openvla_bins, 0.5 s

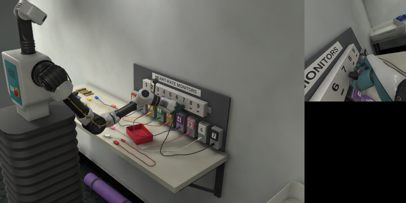R 157 25 1841, 67 17 73, 66 31 -68, 14, tips 15 26 125, 15 68 126, 6 43 74, -11 40 67, -21 39 60. Base. Camera 1829, 1 -91 -41

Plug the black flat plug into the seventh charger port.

128 128 127 128 128 128 33 128 130 128 128 127 128 128 128 128 128 127 128 128 128 128 128 128 128
